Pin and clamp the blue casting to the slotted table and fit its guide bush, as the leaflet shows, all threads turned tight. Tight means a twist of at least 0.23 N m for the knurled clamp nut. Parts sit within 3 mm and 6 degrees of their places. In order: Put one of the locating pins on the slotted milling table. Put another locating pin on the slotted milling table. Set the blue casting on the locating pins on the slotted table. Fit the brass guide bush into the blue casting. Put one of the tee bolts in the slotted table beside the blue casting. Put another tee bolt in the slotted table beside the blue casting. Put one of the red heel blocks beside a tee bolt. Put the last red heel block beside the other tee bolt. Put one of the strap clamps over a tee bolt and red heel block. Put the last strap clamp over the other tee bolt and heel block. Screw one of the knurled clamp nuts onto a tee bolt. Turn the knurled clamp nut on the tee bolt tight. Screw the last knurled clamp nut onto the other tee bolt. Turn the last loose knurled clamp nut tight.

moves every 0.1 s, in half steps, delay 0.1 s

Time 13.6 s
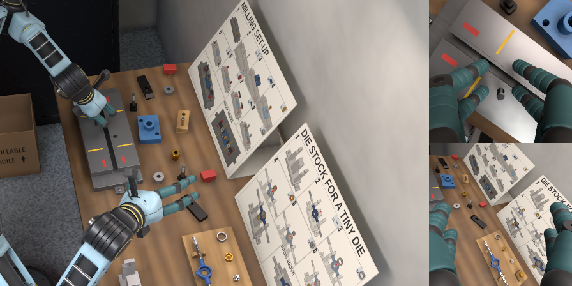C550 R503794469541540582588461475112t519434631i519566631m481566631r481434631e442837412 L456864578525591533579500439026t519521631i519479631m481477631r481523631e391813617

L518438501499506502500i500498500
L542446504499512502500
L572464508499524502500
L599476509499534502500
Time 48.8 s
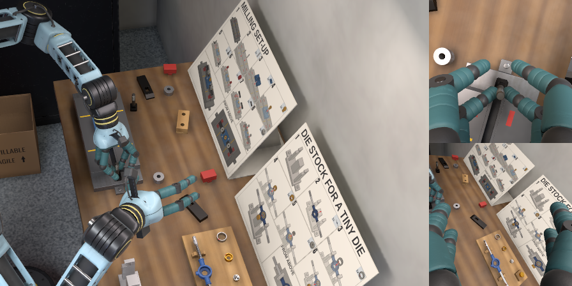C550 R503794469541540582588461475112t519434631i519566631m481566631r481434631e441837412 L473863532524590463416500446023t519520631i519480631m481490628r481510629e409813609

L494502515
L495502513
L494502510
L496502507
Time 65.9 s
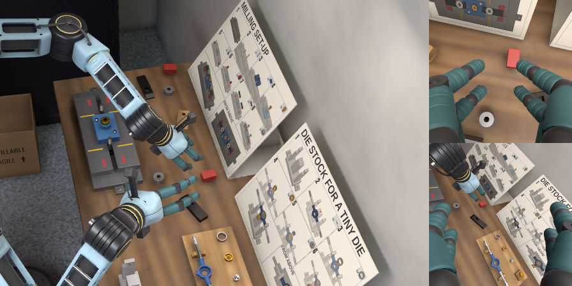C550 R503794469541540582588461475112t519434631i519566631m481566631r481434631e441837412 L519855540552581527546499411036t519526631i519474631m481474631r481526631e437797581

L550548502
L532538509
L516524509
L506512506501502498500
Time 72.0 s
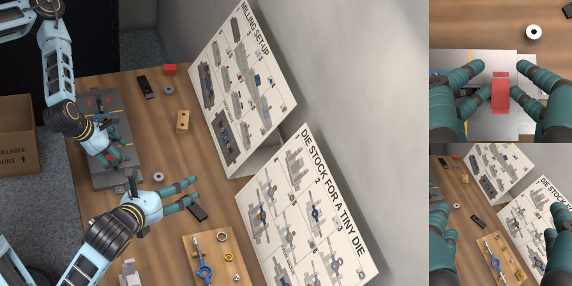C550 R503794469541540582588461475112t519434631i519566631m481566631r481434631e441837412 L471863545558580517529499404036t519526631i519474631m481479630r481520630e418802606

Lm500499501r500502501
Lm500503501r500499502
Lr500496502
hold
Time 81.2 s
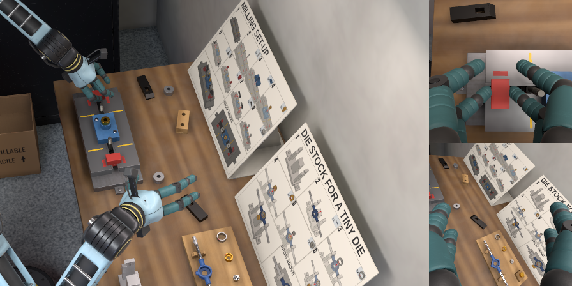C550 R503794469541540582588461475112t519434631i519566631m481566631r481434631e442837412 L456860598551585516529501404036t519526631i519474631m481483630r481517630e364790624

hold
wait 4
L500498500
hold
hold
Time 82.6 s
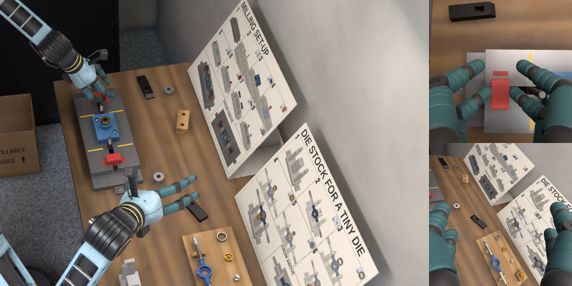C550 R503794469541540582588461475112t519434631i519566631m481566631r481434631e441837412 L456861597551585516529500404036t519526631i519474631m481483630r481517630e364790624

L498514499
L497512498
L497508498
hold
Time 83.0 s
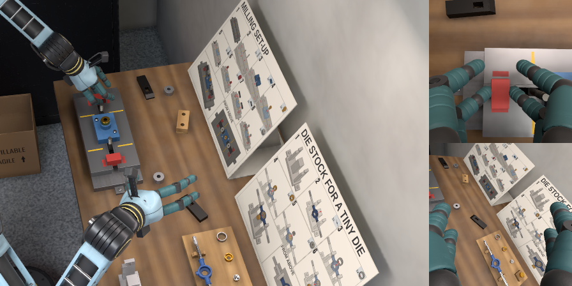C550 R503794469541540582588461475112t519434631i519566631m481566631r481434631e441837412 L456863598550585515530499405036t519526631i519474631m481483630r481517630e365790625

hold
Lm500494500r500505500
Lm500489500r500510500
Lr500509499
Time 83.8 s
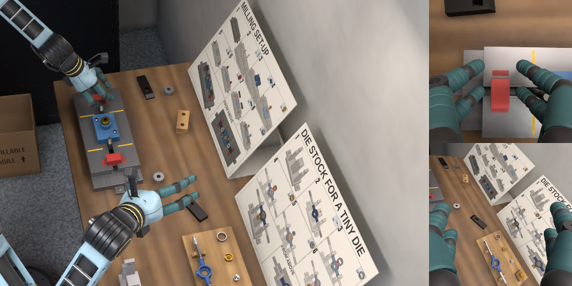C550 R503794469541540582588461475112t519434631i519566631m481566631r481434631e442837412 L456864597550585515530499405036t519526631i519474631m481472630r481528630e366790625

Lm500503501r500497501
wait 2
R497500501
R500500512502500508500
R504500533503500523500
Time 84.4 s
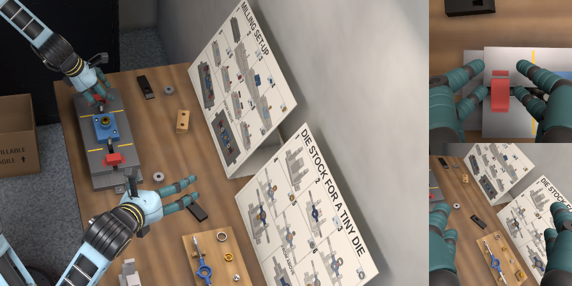C550 R503794469541540582588461475112t519434631i519566631m481566631r481434631e441837412 L456864597550585515530499405036t519526631i519474631m481476631r481524631e366790625

R510502557502502540500
R514508578498506555500
R516518591493512568500e572442516
R517528593485524577500e576430517
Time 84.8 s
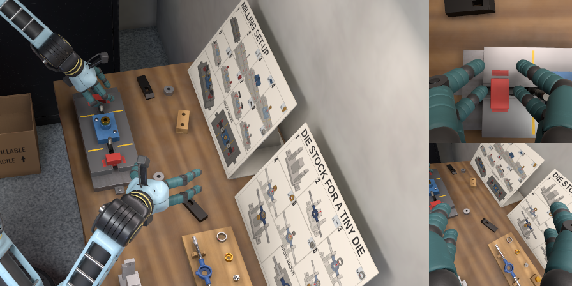C550 R504795478533547582594479473112t519434631i519566631m481566631r481434631e448833413 L456864597550585515530499405036t519526631i519474631m481476631r481524631e366790625

R520538584477538582500e574418516
R525546564469552577500e567412512
R532550540467562569500e556410507
R536550514465568556500e543416502
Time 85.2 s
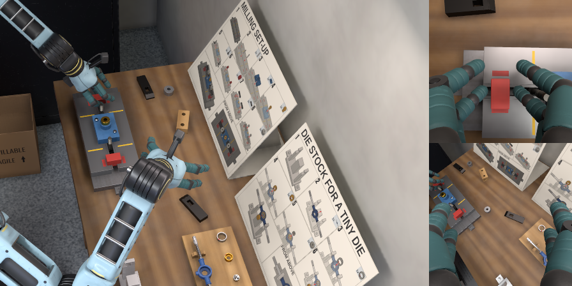C550 R508802493520568570588519457112t519434631i519566631m481566631r481434631e461820416 L456864598550585515530499405036t519526631i519474631m481476631r481524631e366790625

R538544494469566545500e532426500
R533534483475556531500e522442499
R525520482483542518500e514458496
R512510488
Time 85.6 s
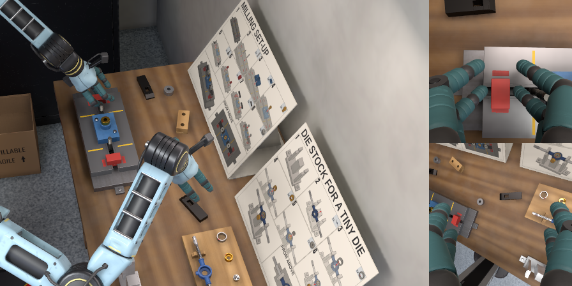C550 R515810493519586548558530424112t519434631i519566631m481566631r481434631e467807416 L456864598550585515530499405036t519526631i519474631m481476631r481524631e366790625

R503502495496510502500
R499500497
hold
hold
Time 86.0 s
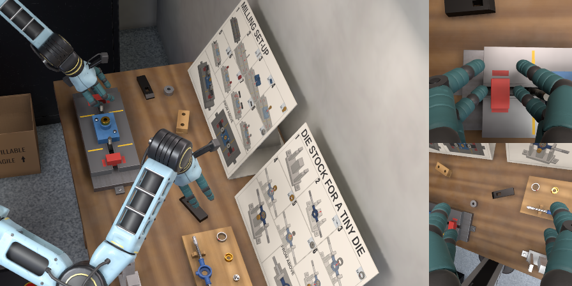C550 R516812492521588542549528417112t519434631i519566631m481566631r481434631e468804416 L456864597550585515530499405036t519526631i519474631m481476631r481524631e365790625

hold
hold
R495498497
hold
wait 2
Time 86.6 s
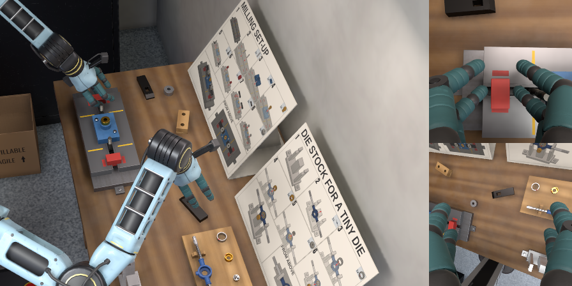C550 R516812492521588542549528417112t519434631i519566631m481566631r481434631e468804415 L456864597550585515530499405036t519526631i519474631m481476631r481524631e366790625

R500512504499506502500t500503500i500497500m500497500r500503500 L498476499i500501500
R501526510499512506500t500512500i500488500m500488500r500512500 L500452500t500499500m500499500r500501500
R503542518497522512500t500512500 L499424502499494502500
R505552524494528518500t500511500i500489500m500489500r500511500 L501408503497488505500
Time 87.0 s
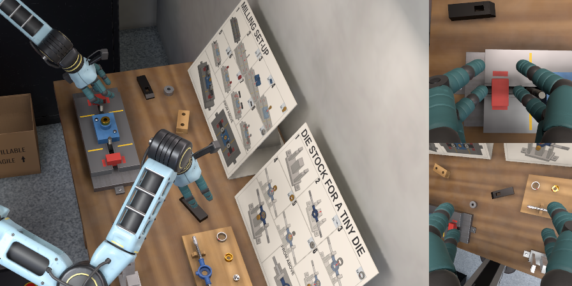C550 R516814493521589541545529415102t519441632i519560632m481560632r481440632e468805416 L456859598550585515530499405035t519525631i519475631m481476631r481524631e364790624

R506562529494538522500t500511499i500490499m500490499r500510499 L502396504496480511500
R507566532493546524500t500511500i500489500m500489500r500511500 L508394507495476513500
R506568534492552525500t500511500i500489500m500489500r500511500 L512408514495478513500
R505566531489554526500t500512500i500488500m500488500r500512500 L517430522497480510500
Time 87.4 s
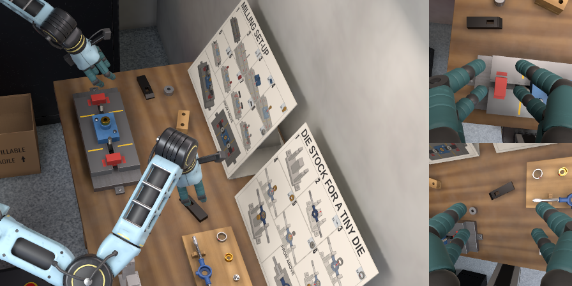C550 R518825498517593534520530407076t519455631i519547631m481547631r481453631e469807422 L457842599544588518540499409034t519525631i519475631m481475631r481525631e365787625

R503562530489554523500t500512500i500489500m500489500r500511500e506508538 L521458531498486508500e533484503
R503560530489556523500t500512500i500489500m500489500r500511500e507514560 L525478533499490506500
R506560529488556521500t500505500i500488500m500488500r500512500 L517490526
R505560531486558520500t500505500i500495500m500495500r500505500
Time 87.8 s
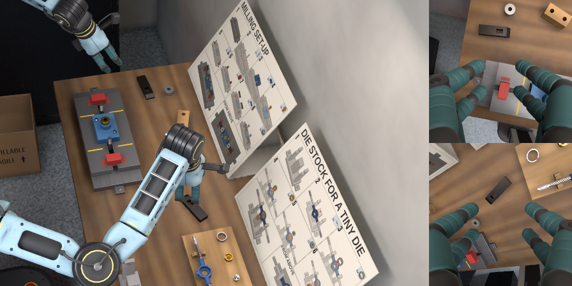C550 R519836503511597523485524404050t519469631i519535631m481535631r481465631e471809430 L460835604538591520548499412034t519525631i519475631m481475631r481525631e369785625

R506562529484558519500i500495500m500495500r500505500
R505562531485558517500t500505499i500494499m500495499r500505499 L498500499
R505566531485558514500t500511497i500484496m500484496r500516496
R506568534486556512500t500504500i500494499m500494499r500506499
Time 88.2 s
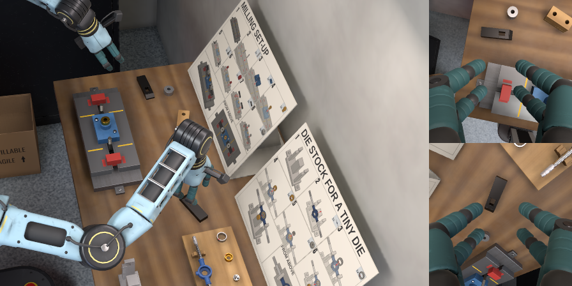C550 R520847508505599511451512414038t519473631i519528631m481528631r481472631e472811442 L461835605537591520548500412034t519525631i519475631m481475631r481525631e370784625

R507566532486548508500t500498501i500502501m500502501r500498501 L499498497
R506562529489540507500i500507502m500507502r500493502
R503556523491530504500
R502548517494522503500t500498500i500503500
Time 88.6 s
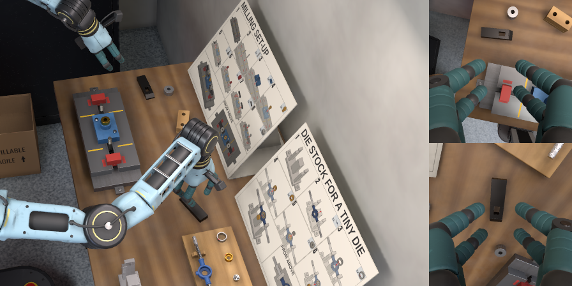C550 R522859514501600502428502430036t519474631i519526631m481526631r481474631e471811454 L461835605537591520548500412034t519525631i519475631m481475631r481525631e370784625

R501540510496512500500m500501500r500499500
R501532503498506499500
hold
hold
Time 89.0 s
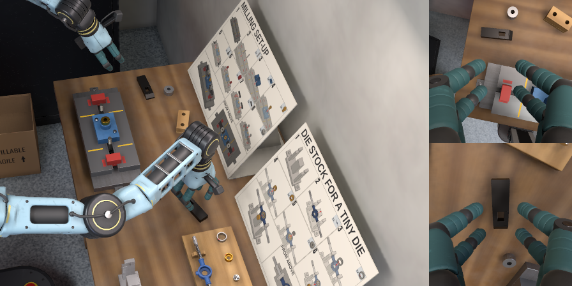C550 R522866516500600499423499436039t519472631i519527631m481527631r481473631e469811460 L461835605537591520548500412034t519525631i519475631m481475631r481525631e370784625

hold
hold
R498520496 L499498497500498500500
R498540496
R498550496
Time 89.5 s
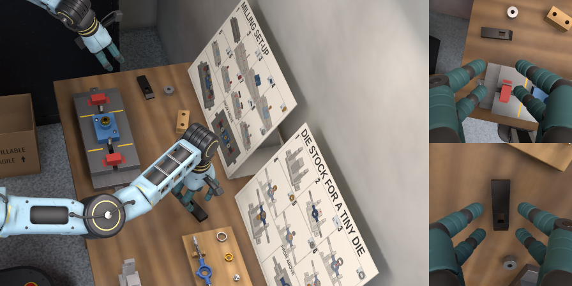C550 R522867516500600500423500436039t519472631i519528631m481527631r481473631e469812460 L461835605537591520548499412034t519525631i519475631m481475631r481525631e371784625

R499544497
R499526497
L497500498
R498502496
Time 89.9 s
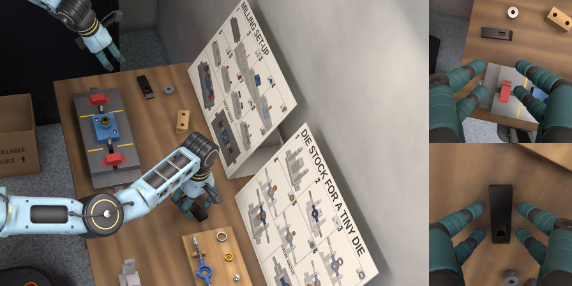C550 R522875516500600499423499436039t519472631i519528631m481527631r481473631e468813462 L461835605537591520549499413034t519525631i519475631m481475631r481525631e371784625

hold
hold
Rt500506500i500494500m500494500r500506500 L499498497
Rt500503499i500496499m500495499r500505499
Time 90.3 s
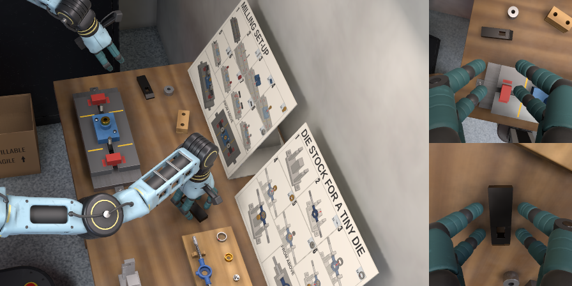C550 R522875516500600499423500436039t519473631i519528631m481527631r481473631e468814462 L461835605537591520549499413034t519525631i519475631m481475631r481525631e371784625

Rt500513497i500481495m500480494r500520494
Rt500505500i500495500m500495500r500505500
Ri500497501m500500501r500503501
Rt500505499i500491498m500490497r500510497
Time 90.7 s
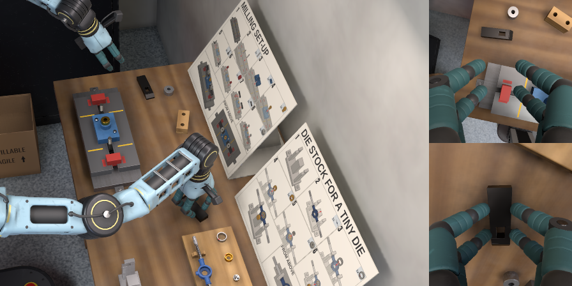C550 R522875516500600500423500436023t519480630i519519630m481520630r481480630e468814462 L461835605537591520549499413034t519525631i519475631m481475631r481525631e371784625

Rt500517492i500473487m500471486r500528486
Rt500527485i500460474m500458473r500541473
Ri500460474m500459473r500541473
Rt500525487i500461474r500540473
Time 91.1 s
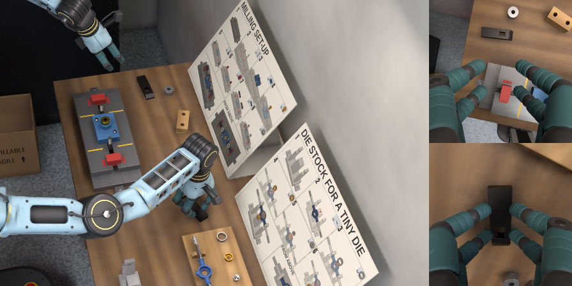C550 R522875516500600499423500436019t519482629i519518630m481518630r481483630e468814462 L461835605537591520549499413034t519525631i519475631m481475631r481525631e371784625

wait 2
R497484498
R497468498501500498500
R489442503505504496500
R475424511507508492500e507504469
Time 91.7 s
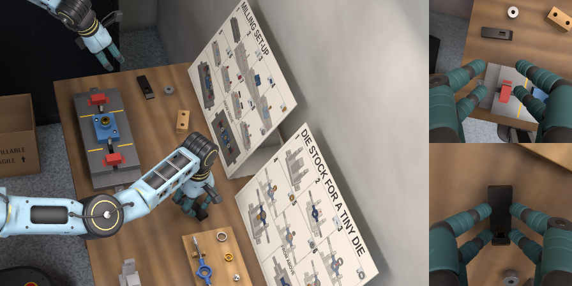C550 R522873516500600500423500436019t519483629i519518630m481518630r481483630e468813461 L461835605537591520549499413034t519525631i519475631m481475631r481525631e371784625

R448416525513512487500e501520459
R423422541518516481500
R401436553524520479500
R387452561526522480500
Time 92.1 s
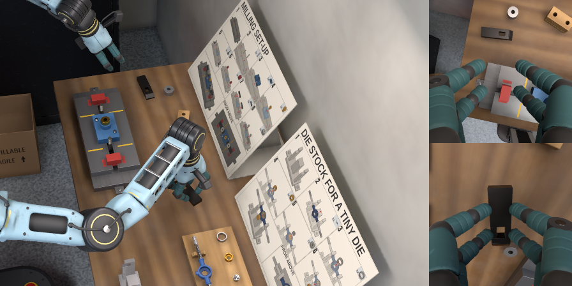C550 R516860520508600506420510441019t519483629i519518630m481518630r481483630e468816454 L461835605537591520549499413034t519525631i519475631m481475631r481525631e371784625

R382468567521524492500
R382478570514524504500e486516529
R383484573503524515500e495490555
R383486573490524524500e498470578
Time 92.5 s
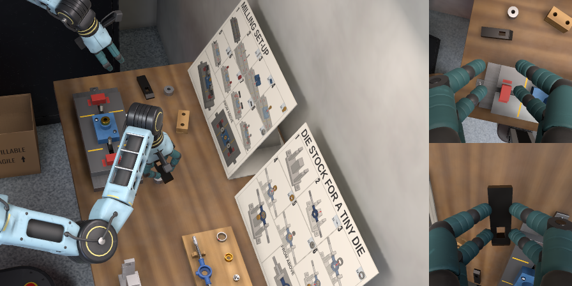C550 R497854532518597516414523455019t519483629i519518630m481518630r481483630e465822452 L461835605537591520549499413034t519525631i519475631m481475631r481525631e371784625

R382488575482522527500e498452594
R386488572478520526500e494440601
R395488564480516518500e493436591
R411490552486514512500e491444571
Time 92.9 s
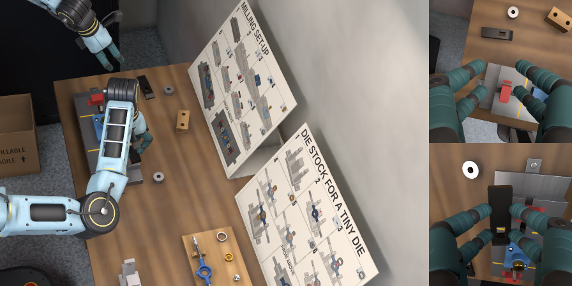C550 R477852544506600507406508466019t519483629i519518630m481518630r481483630e465816466 L461835605537591520549500413034t519525631i519475631m481475631r481525631e371784625

R441504533e495460544
R470518515e498480520
R490520501
hold
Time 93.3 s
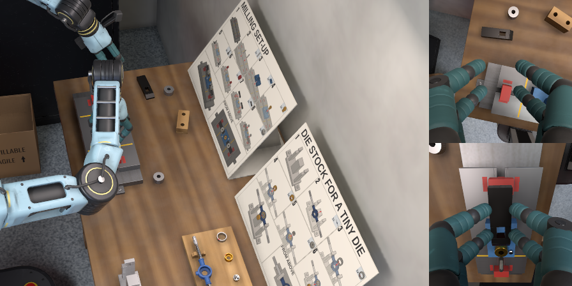C550 R466853552501600500404501471019t519483629i519518630m481518630r481483630e464808475 L461835605537591520549499413034t519525631i519475631m481475631r481525631e371784625

R499502497
hold
hold
hold
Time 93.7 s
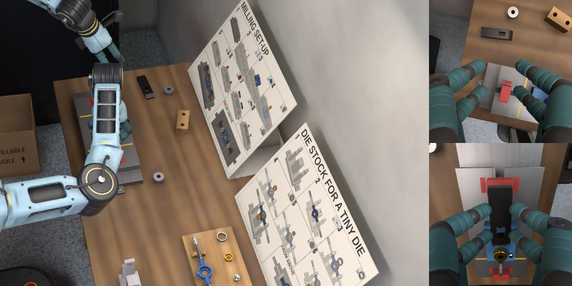C550 R466855552500600501404500471019t519483629i519518630m481518630r481483630e464809475 L461835605537591520549499413034t519525631i519475631m481475631r481525631e371784625

R499498497499500502500t500524488i500460473m500459472
R499502497
R499506497499502502500
R499510497
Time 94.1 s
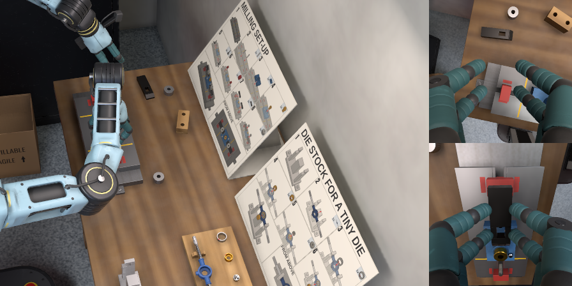C550 R466855552499600500404499471019t519482629i519518630m481518630r481483630e464809475 L461835605537591520549499413034t519525631i519475631m481475631r481525631e371784625

R499510497
R499512497
R499512497
R498512496
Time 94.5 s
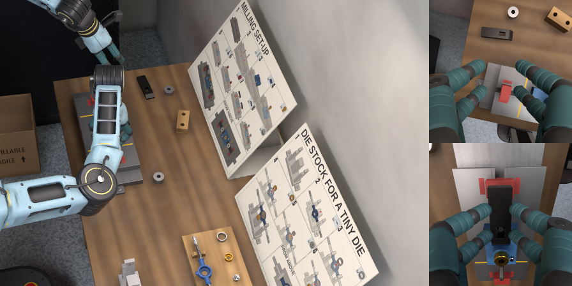C550 R466857552499600500404499472019t519482629i519518630m481518630r481483630e464809475 L461835605537591520549499413034t519525631i519475631m481475631r481525631e371784625

R498512496
R498512496
R499512497
R499512497
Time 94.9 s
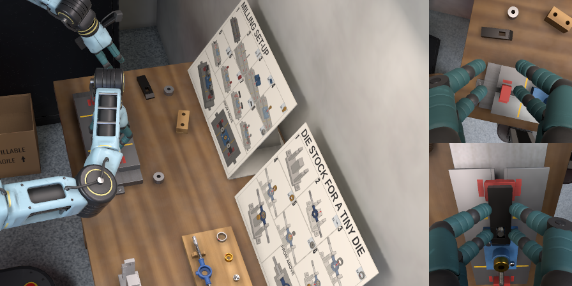C550 R466860552499600500404499472019t519482629i519518630m481518630r481483630e463810475 L461835605537591520549499413034t519525631i519475631m481475631r481525631e371784625

R498510499
hold
hold
hold
R498500496t500515494i500473486m500473486r500526487
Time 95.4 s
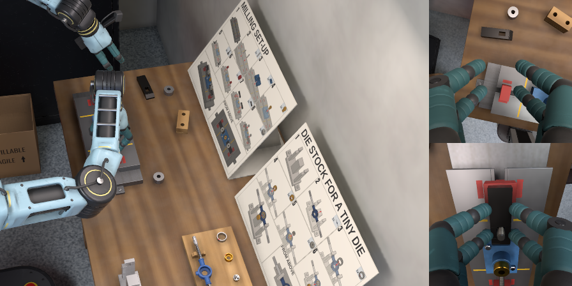C550 R466862552499600500404499472020t519482629i519518630m481518630r481482630e463811475 L461835605537591520549499413034t519525631i519475631m481475631r481525631e371784625

Rt500503499i500495498m500495498r500505498
Rt500498500i500502500m500502500r500498500
Rt500497500i500504500m500504500r500497500
Rt500495500i500506500m500506500r500494500
Rt500493501i500507501m500507501r500493501
hold
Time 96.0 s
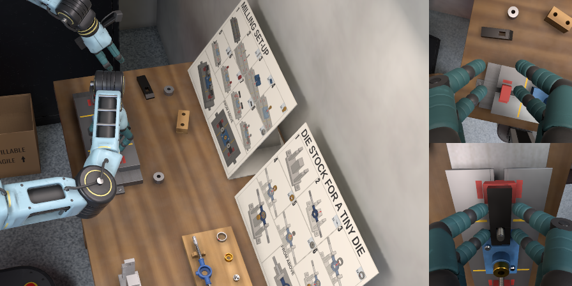C550 R466862552499600500404499472029t519477629i519522630m481523630r481478630e463811475 L461835605537591520549499413034t519525631i519475631m481475631r481525631e371784625

hold
Rt500499501m500501500
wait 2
R499482497 L509512505495488501500t500503500i500498500m500498500r500503500
R501466494500496500500 L521524512487476502500
